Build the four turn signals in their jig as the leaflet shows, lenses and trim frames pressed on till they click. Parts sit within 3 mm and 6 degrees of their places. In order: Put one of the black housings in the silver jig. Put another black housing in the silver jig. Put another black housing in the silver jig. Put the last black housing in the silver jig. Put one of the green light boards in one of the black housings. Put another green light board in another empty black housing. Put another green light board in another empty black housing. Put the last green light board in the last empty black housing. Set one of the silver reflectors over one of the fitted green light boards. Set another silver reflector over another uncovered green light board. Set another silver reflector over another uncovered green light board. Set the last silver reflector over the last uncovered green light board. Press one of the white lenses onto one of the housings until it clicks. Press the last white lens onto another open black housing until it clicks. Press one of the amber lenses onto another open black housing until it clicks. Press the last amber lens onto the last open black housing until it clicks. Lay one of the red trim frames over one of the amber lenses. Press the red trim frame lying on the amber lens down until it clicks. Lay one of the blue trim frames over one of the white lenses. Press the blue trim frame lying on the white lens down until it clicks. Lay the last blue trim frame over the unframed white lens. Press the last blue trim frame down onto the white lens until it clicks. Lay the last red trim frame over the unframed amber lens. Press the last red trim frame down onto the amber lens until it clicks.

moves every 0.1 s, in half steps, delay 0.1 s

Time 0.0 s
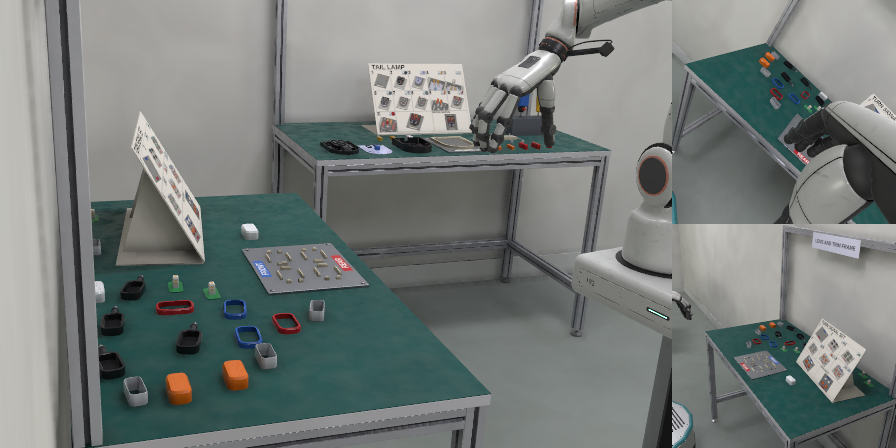C518 R605589677500600500413500451136t521485675i530648677m506649678r482650673l460647646e671501607

hold
Ri499500500m500498500
Ri497500500m500473498r500485502l500497502
Ri494500500m501437479r501441491l502469509
Ri493500499m502425446r502417458l509424494
Rm503449440r503434425l510416453
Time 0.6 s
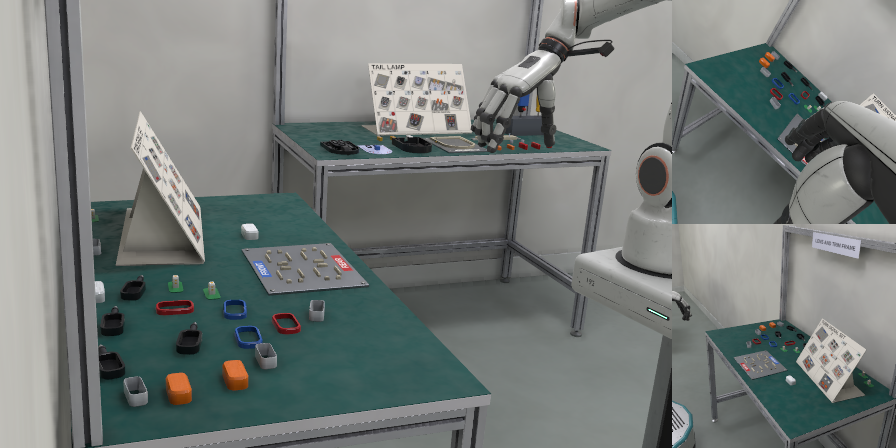C518 R605589678500600500413500451125t521485675i526649677m506613672r482622674l461636651e671501607

Rm502480460r501474440l505452435
Rm501496486r501495474l502489452
Rm500499492r501500497l500501485
Rm500500494r501500497l501500497
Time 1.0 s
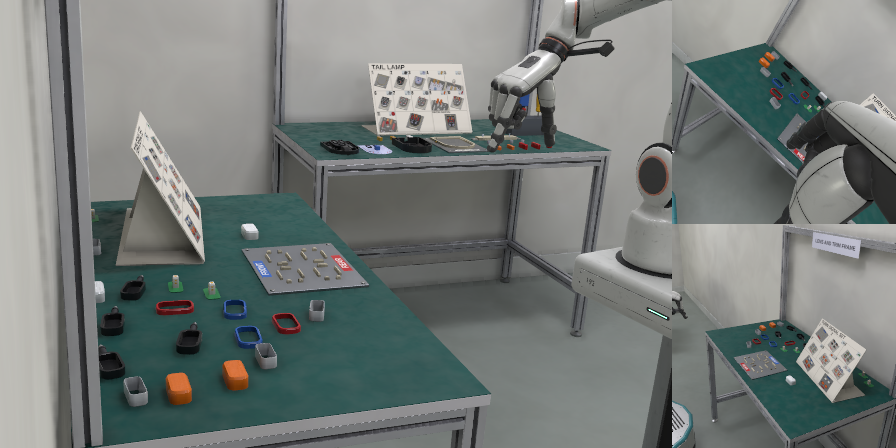C518 R605589678500600500413500451097t521484675i522643678m509562612r485557599l469555591e671501607

Rr501500497l501500497 B503497498
Rr500500497l500501496 B509490494
Rr500500497l500500498 B518479487
Rl500500499 B527470481
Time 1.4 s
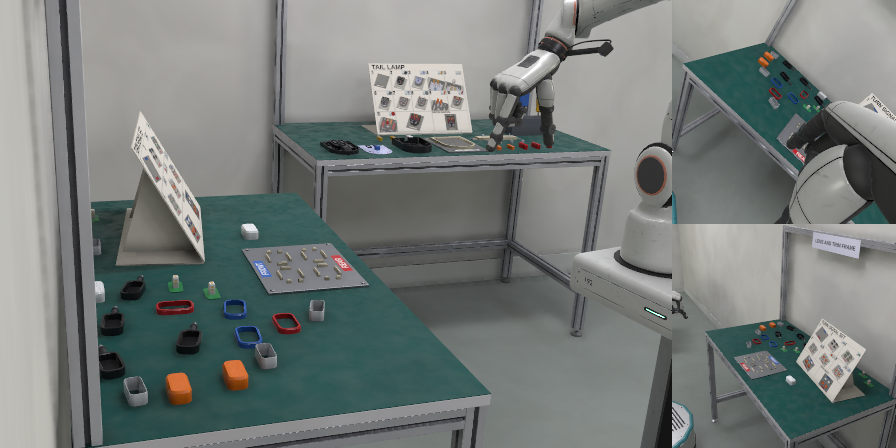C518 R604588679500600500412500452097t521484675i522643678m509562606r486557597l470555586e669501608

Rr500500498 B535462477
B539457474
R497500501 B541453472
B540453471
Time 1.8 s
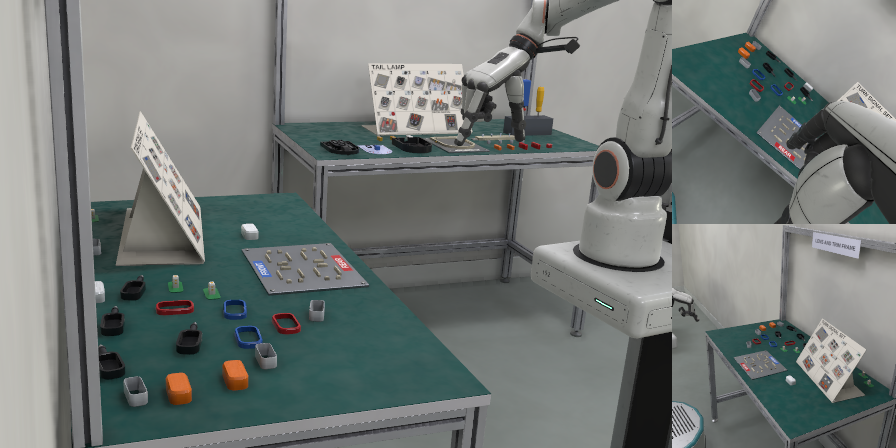C518 R587589690500600500409500458097t521484675i522643678m509562606r486557594l470555585e648501615

B537457473
B534462476
B528469481
B520478486
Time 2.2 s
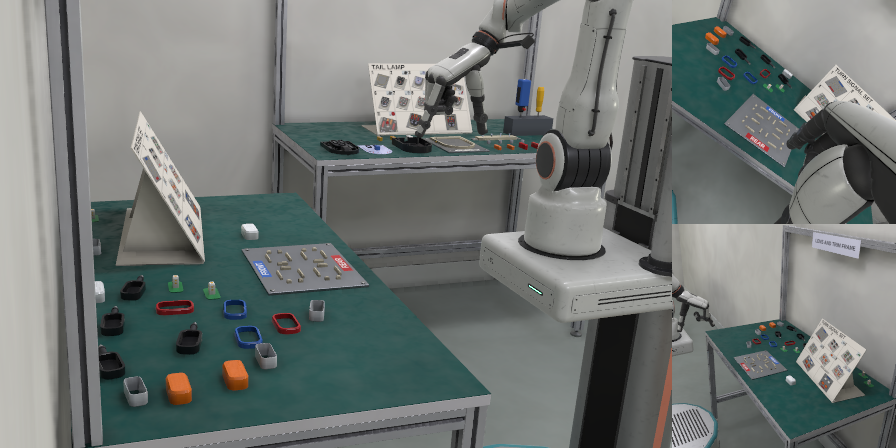C518 R569589707500600499406500465097t521484675i522643678m509562606r486557594l470555585e624501627

B511487492
hold
hold
hold
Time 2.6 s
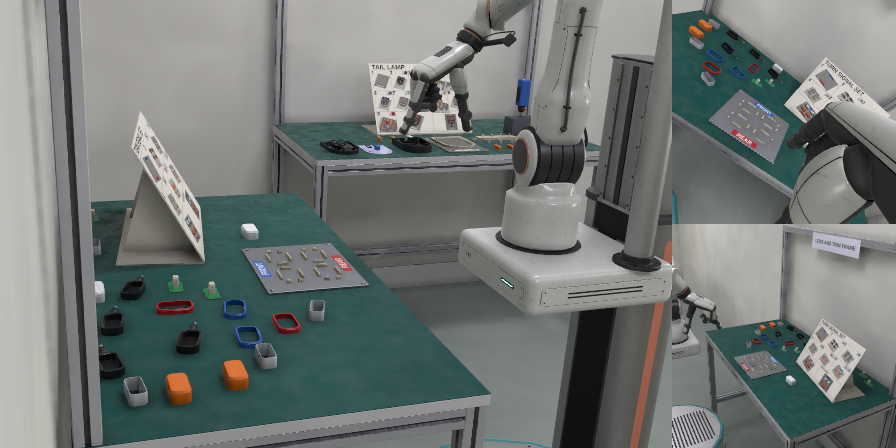C518 R563589713500600499405500468097t521484675i522643678m509562606r486557594l470555585e615501631

hold
hold
R498502499
R500510500e500512500
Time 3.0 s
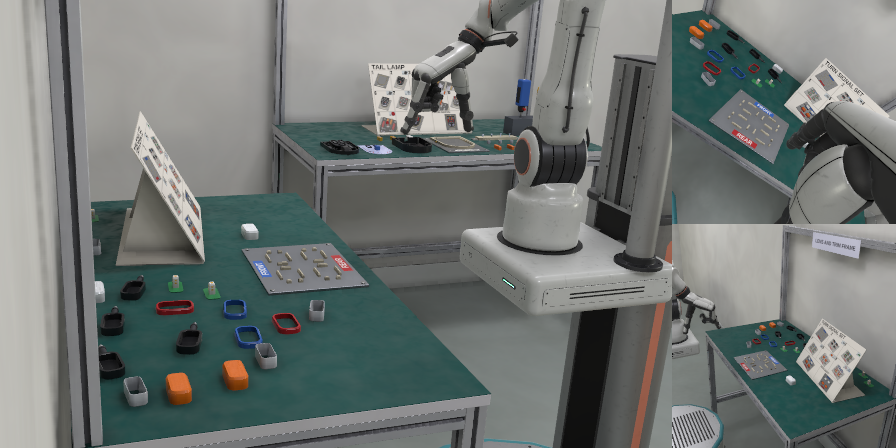C518 R563589712500600500405500468097t521484675i522643678m509562606r486557594l470555585e616501631

R500524500e500526500
R501538498e500538500
R499548497e499540502
R498552499e499542502
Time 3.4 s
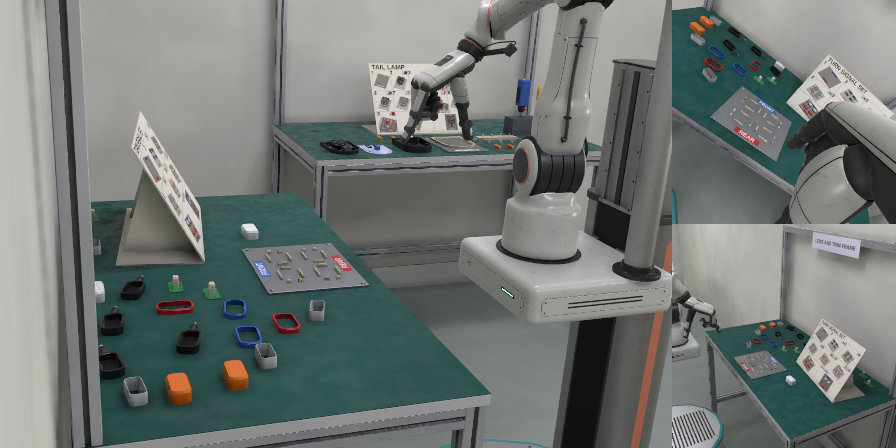C518 R563595712500600500405500468097t521484675i522643678m509562606r486557594l470555585e616506631

R498544499e499542502
R500540500e500542500
R500540500e500542500
R501542498e500542500
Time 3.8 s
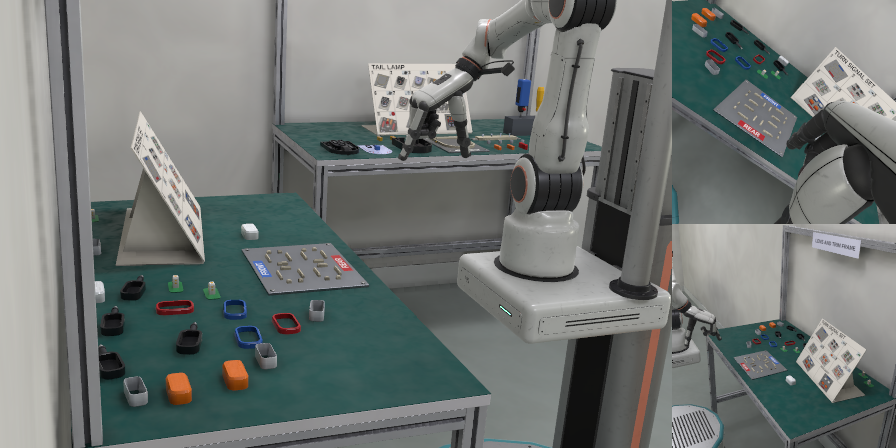C518 R563605713500600500405500468097t521484675i522643678m509562606r486557594l470555585e615515632

R499540497e501540498
R498538499e500540500
R500538500e500542500
R500540500e500542500
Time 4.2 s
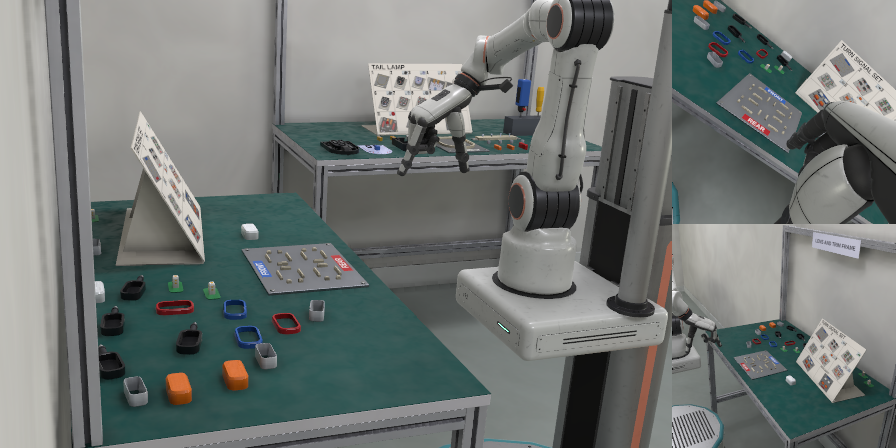C518 R563614712500600500405500468097t521484675i522643678m509562606r486557594l470555585e616524631

R500538500e501542498
R498530499e502542497
R499516497e500530496
hold
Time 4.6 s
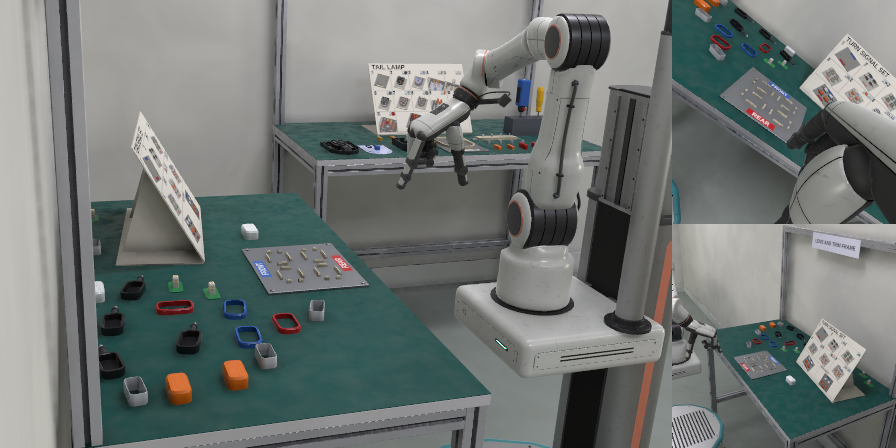C518 R563622712500600500405500468097t521484675i522643678m509562606r486557594l470555585e616533631

R500498500
hold
hold
hold
R483504481t500505501i500496500
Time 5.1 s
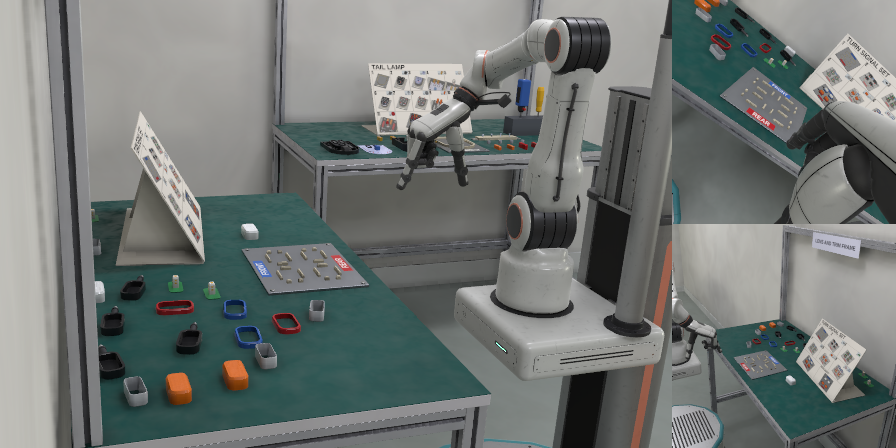C518 R563622712500600500405500468097t521484675i522643678m509562606r486557594l470555585e616534631

R466508463t500511501i500491500
R450510442t500514501i500492499
R438512431500498500500t500513500i500494498
R431514423t500512500i500493499
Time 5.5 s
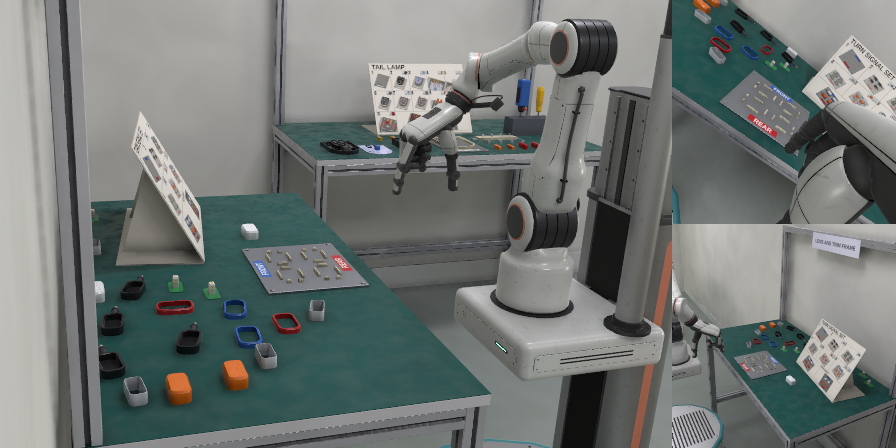C518 R557623705500600499405500468080t522496677i522633679m509562606r486557594l470555585e618535627

R427514421501498503500t500512500i500488500
R428514419t500512500i500487500
R430514420t500511500i500487500
R428514419498498503500t500510500i500487500
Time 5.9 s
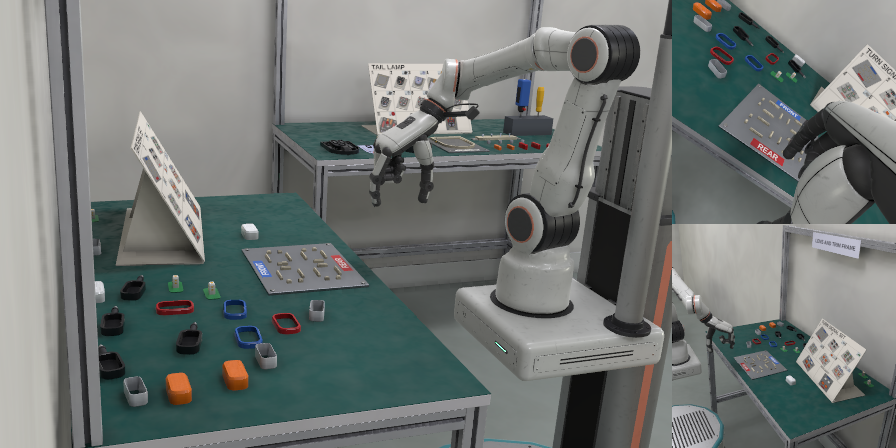C518 R542627689502600500406502466058t522511677i522620678m509562606r486557594l470555585e627537623

R429514422t500510500i500488500
R427514421500498504500t500510500i500495500
R428514419500498504500t500509500i500496500
R428514419500498504500t500503500i500494500m500500499
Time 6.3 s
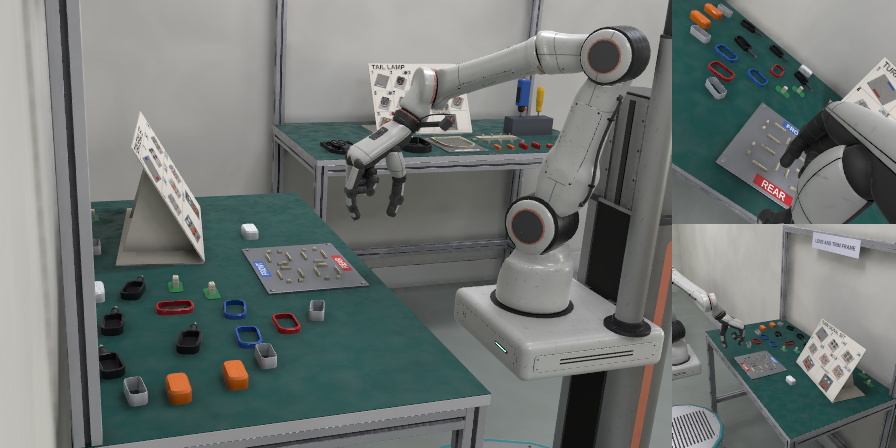C518 R526630671502600500406502465038t522525677i522606678m509562606r486557594l470555585e633537628

R427514421500498504500t501520496i502475495m500500496r500501497l501501497
R429514422t500502500i500499500m500501500r499500500l501500500
R427514421497498505500i499507501m500500501r500500501l500500501
R427514421497496505500m500500502
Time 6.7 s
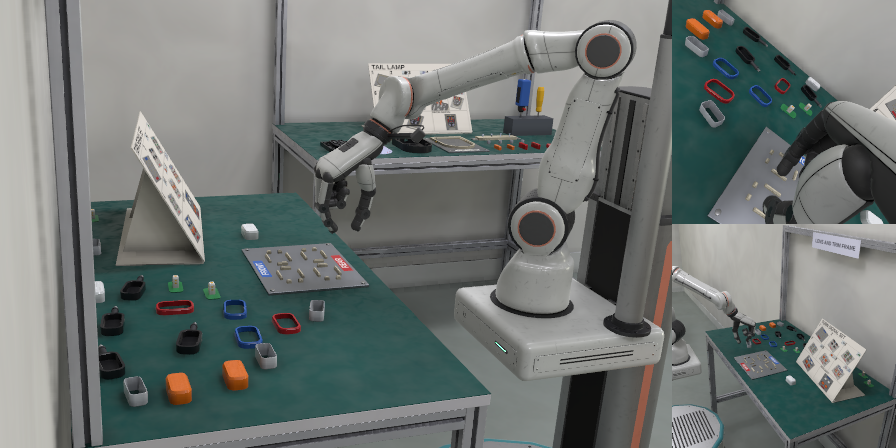C518 R510633654502600501407502464016t522539675i523591676m509562603r486557592l470556583e630535637

R428514419
R429514422
R429514422498498503500
R429514422
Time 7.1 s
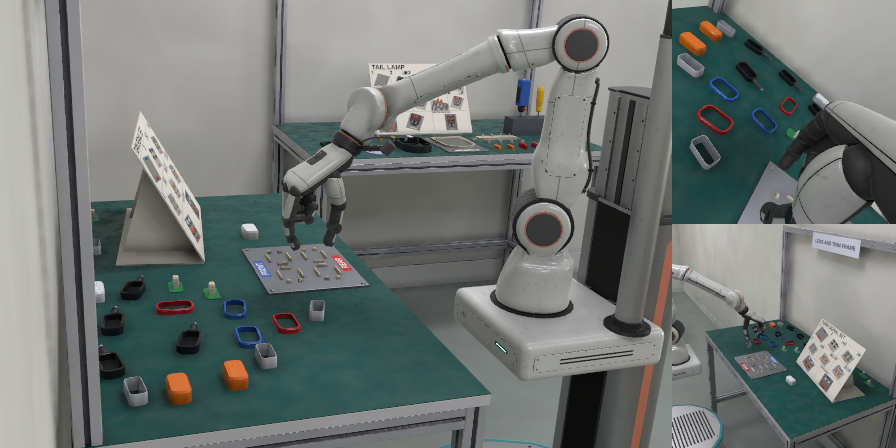C518 R495636636502600500407502462030t522531677i522602678m509562605r486557594l469555585e617534642

R427512421500498504500
R427512421
R428514419498498503500
R430514420
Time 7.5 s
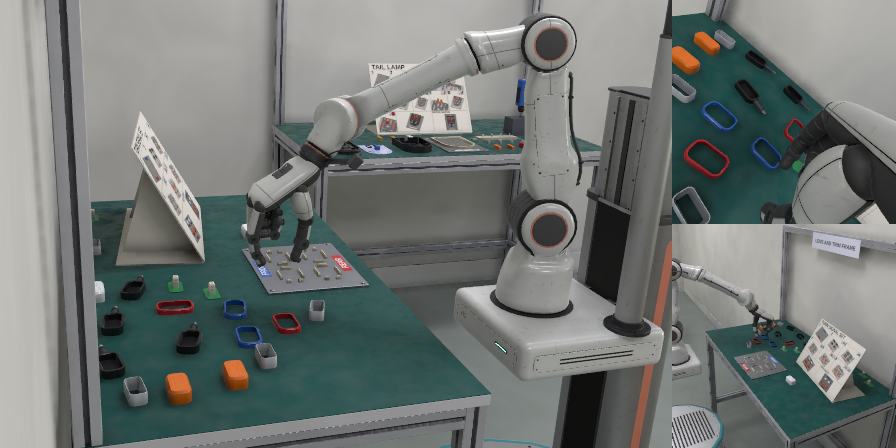C518 R479639619501600501408502461030t522531677i522602678m509562605r486557594l469555585e601534642

R429514422498498503500
R429514422
R427514421498498503500
R429514422498498503500
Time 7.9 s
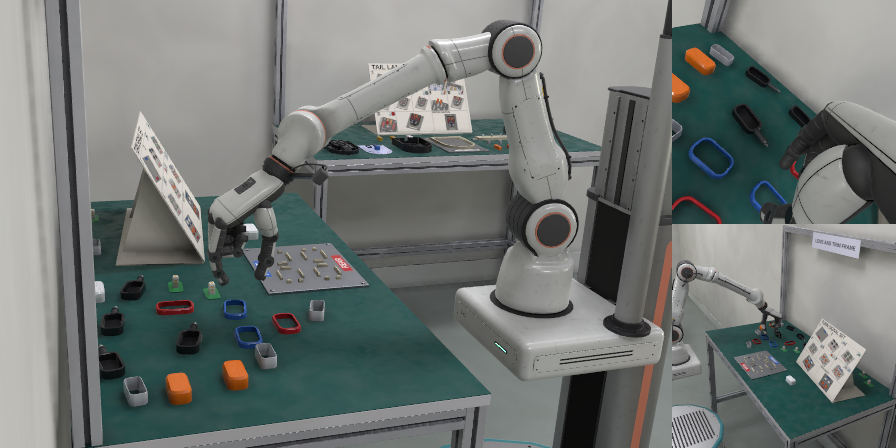C518 R464643601502600501409502459030t522531677i522602678m509562605r486557594l469555585e584538637

R429514422498498503500
R429514422498498503500
R427512421498498503500
R429514422498498503500
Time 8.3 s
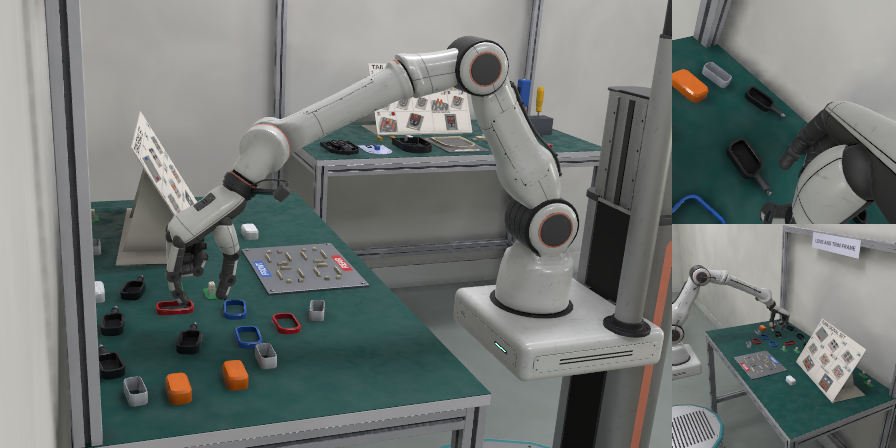C518 R448646584502600501409502458030t522531677i522602678m509562605r486557594l469555585e568547630

R427514422498498503500
R428514423498498503500
R430514424498498503500
R434512429
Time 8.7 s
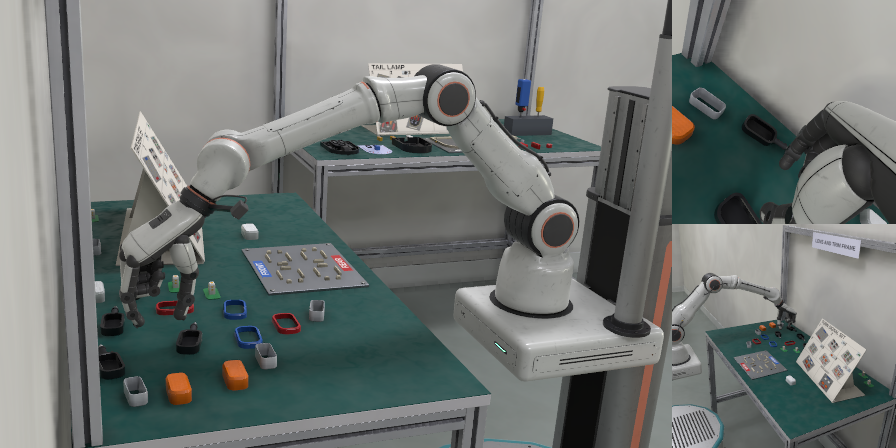C518 R433649567502600501410502456030t522531677i522602678m509562605r486557594l469555585e553560621

R441512437498498503500
R451510448
R462514461
R474510476
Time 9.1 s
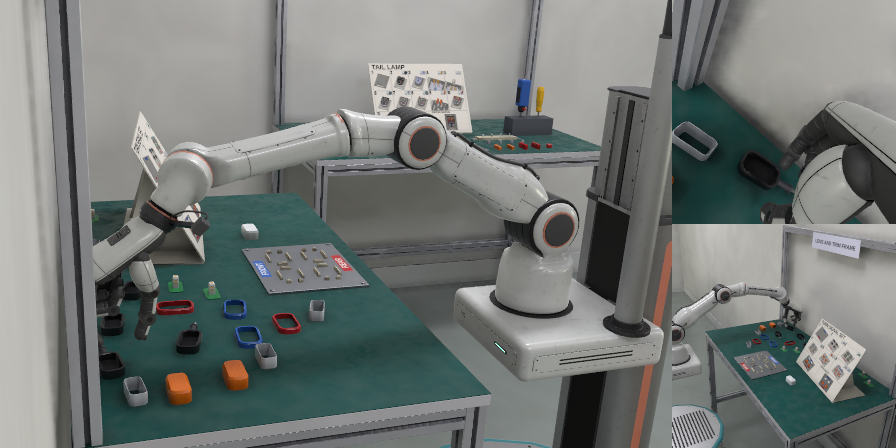C518 R420652553501600501411502455030t522531677i522602678m509562605r486557594l469555585e541579613

R489504491
hold
hold
hold
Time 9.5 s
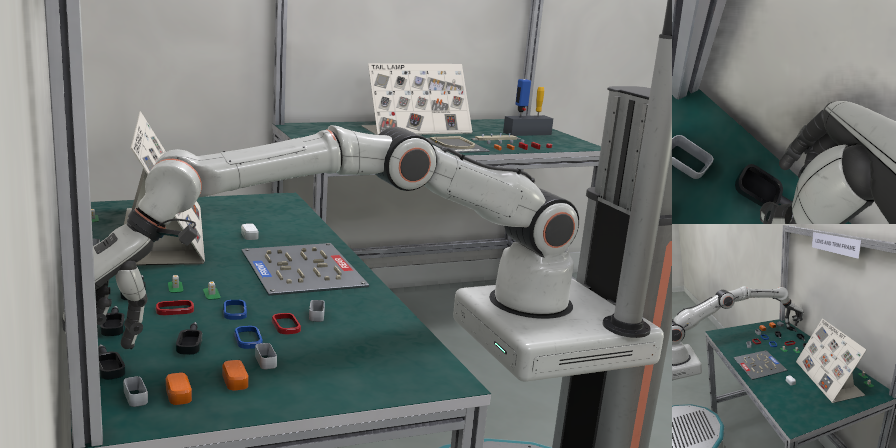C518 R417654549501600500411501455030t522531677i522602678m509562605r486557594l469555585e538586611

hold
hold
R503496504
hold
R503496504
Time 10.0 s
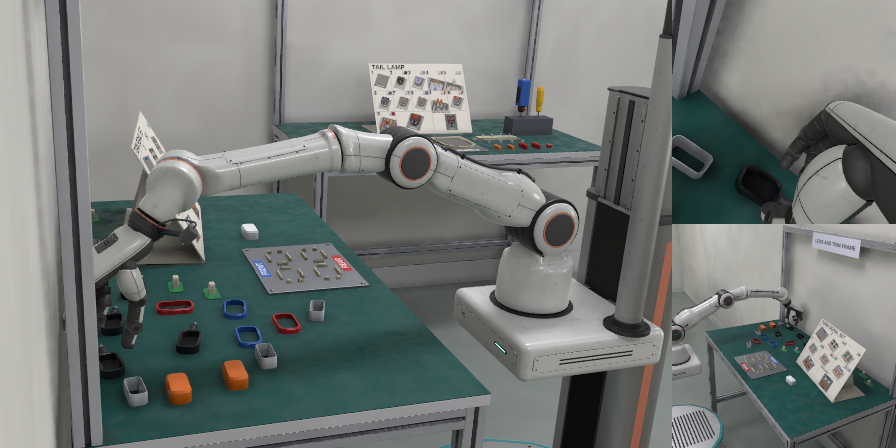C518 R417654549500600500411500455030t522531677i522602678m509562605r486557594l469555585e539585611

hold
hold
R506502494
R512506486
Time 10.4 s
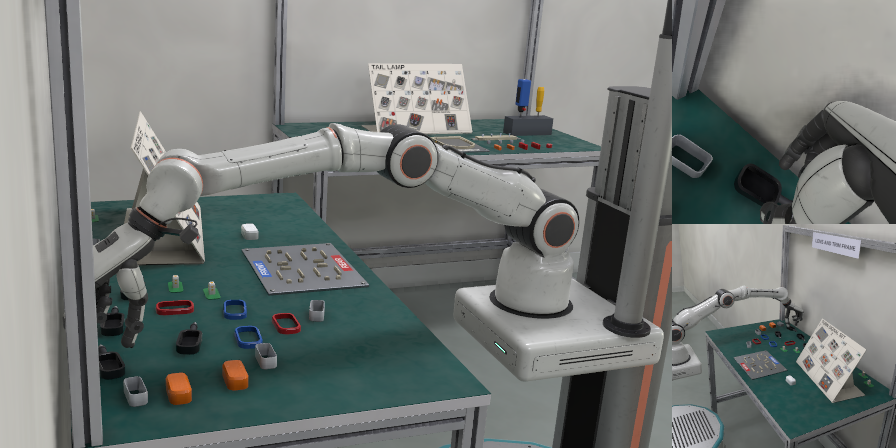C518 R417653549500600500411500455030t522531677i522602678m509562605r486557594l469555585e539585611

R513508484500498500500
R510508490
R506516494
R503526499
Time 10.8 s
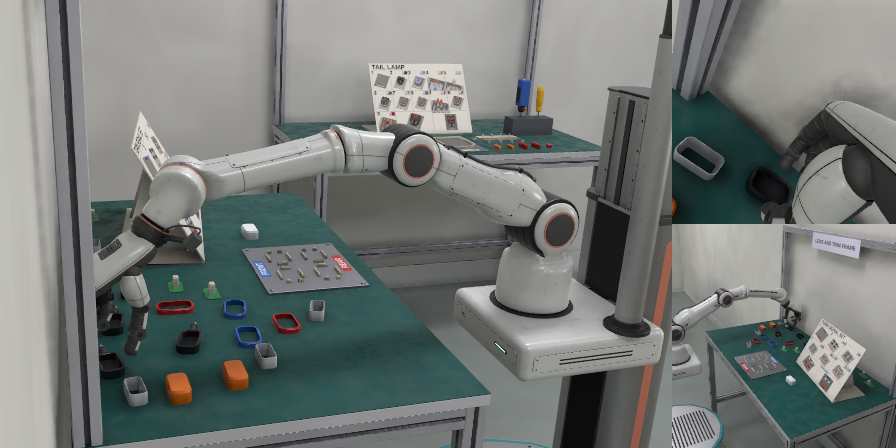C518 R419656546500600500411500454030t522531677i522602678m509562605r486557594l469555585e540584610

R502520501
hold
hold
hold
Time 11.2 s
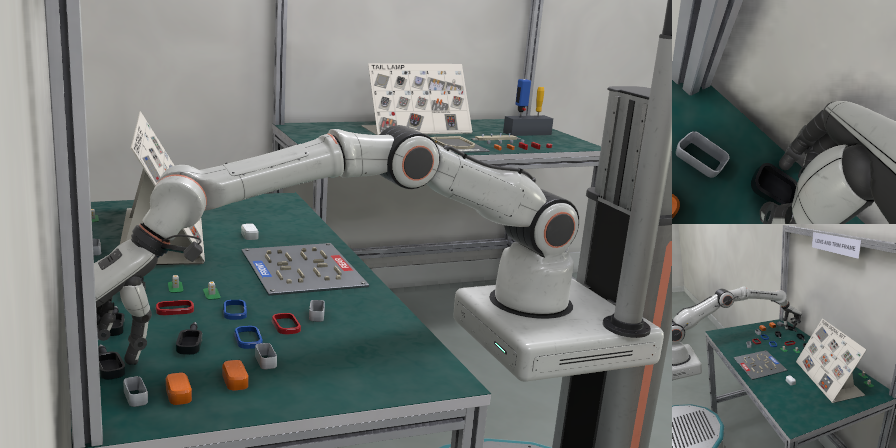C518 R419659546500600500411500454030t522531677i522602678m509562605r486557594l469555585e539585610

Rt500504500i500498500
Rt500506500i500496500
hold
Rt500504500i500496500
Rt499504500i499496500
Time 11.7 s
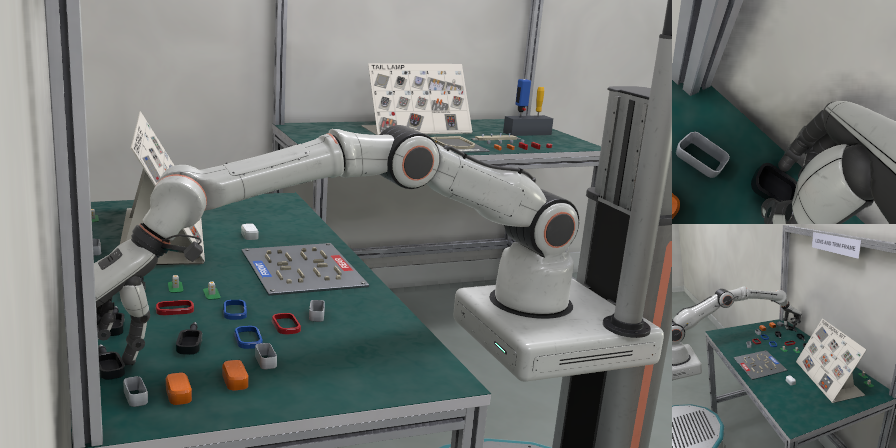C518 R419659546500600500411500454023t522536677i522599678m509562605r486557594l469555585e539585610

Rt499504500i499496500
Rt500500499i500499500
Rt501505499i501494499m500500499r500500498l501500499
Rt501511497i501489497m500500495r500500496l501501496
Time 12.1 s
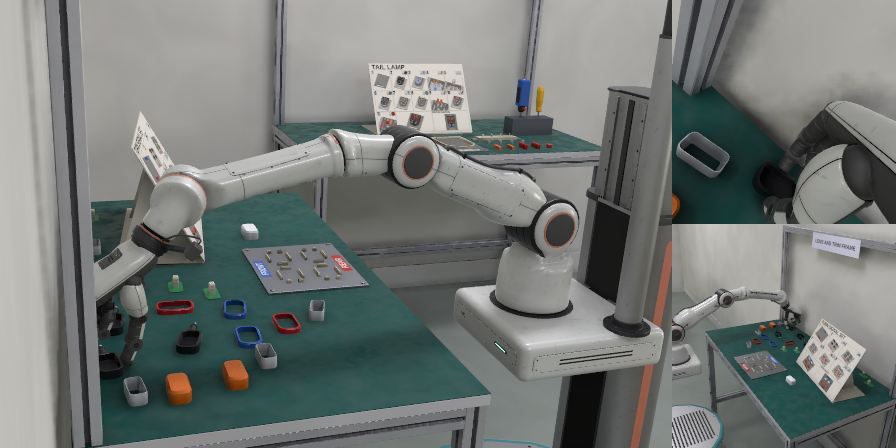C518 R419659546500600500411500454020t521538677i521597678m509562605r486557594l469555585e540585610

Rt501514497i501486497r500500496
Rm500500495r500500496l501501496
Rt501514497i502486497m500500496r500500496l501501496
R503494504m500500496r500500496
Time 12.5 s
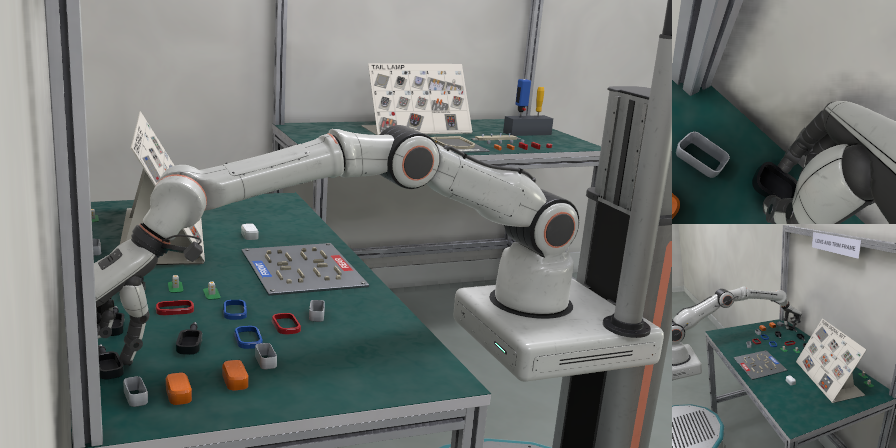C518 R419659546500600500411500454018t521539676i521595678m509562600r486557589l470556580e539585610

R507478508m500500496r500501496l500501497
R514464517m500500496r500501496l500501497
R527464538m500500496r499501496l500501497
R543476558500502500500m500500496r499501496l500501497
